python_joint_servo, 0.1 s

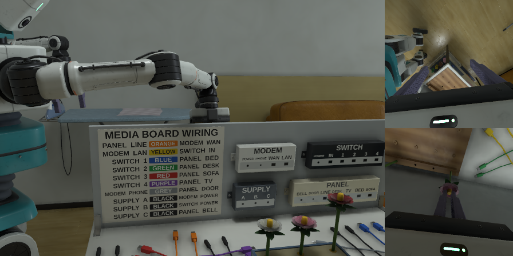R joints 99 39 -112 61 -87 95 -34, 536 -410 200, -20 -27 -94, 80 -59 0, 13. L joints 112 59 -95 121 109 -88 -10, 381 205 314, 5 -14 -99, 95 30 0, 128. Torso joints 401. Base. Camera -272 -1004 538, 74 63 -23, 65 -76 2
right.servo_j([1.721, 0.677, -1.951, 1.059, -1.513, 1.663, -0.589])
right.gripper.move(0.013)
left.servo_j([1.959, 1.033, -1.654, 2.113, 1.895, -1.533, -0.174])
left.gripper.move(0.128)
torso.move(0.401)
base.move(0.000, 0.000, 0.000)

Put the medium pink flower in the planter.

right.servo_j([1.742, 0.680, -1.946, 1.063, -1.510, 1.686, -0.592])
right.gripper.move(0.000)
left.servo_j([1.959, 1.034, -1.654, 2.114, 1.895, -1.533, -0.174])
